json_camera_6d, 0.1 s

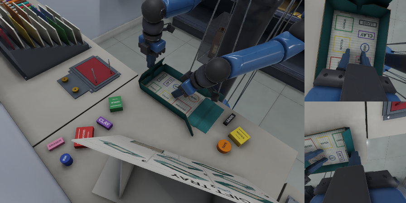R -5 -154 752, -4 61 79, -75 -55 38, 0. L 107 -41 747, -41 24 88, 68 -56 47, 34. Base. Camera 1384, 4 -61 -79
{"right": {"position": [-0.005, -0.154, 0.752], "rotation": [-0.665, 0.577, -0.474, -0.746, -0.548, 0.379], "gripper": 0.000}, "left": {"position": [0.107, -0.041, 0.747], "rotation": [-0.606, -0.793, -0.062, 0.684, -0.560, 0.467], "gripper": 0.034}, "base": [0.000, 0.000, 0.000]}

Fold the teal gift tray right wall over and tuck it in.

{"right": {"position": [-0.002, -0.149, 0.752], "rotation": [-0.665, 0.577, -0.474, -0.746, -0.548, 0.379], "gripper": 0.040}, "left": {"position": [0.109, -0.038, 0.752], "rotation": [-0.610, -0.791, -0.058, 0.685, -0.562, 0.465], "gripper": 0.034}, "base": [0.000, 0.000, 0.000]}
